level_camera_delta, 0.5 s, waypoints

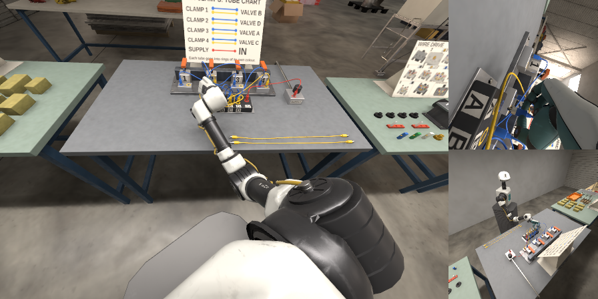R -24 428 656, 42 40 82, -89 0 45, 2, tips 18 34 107, 19 56 108, 6 45 62, -10 43 55, -22 42 50. Base. Camera 504, 5 82 58, 100 -6 0

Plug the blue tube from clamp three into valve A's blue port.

R502509500501500507498t501510495i502490495m500500500r500500500l501500500 B500500500
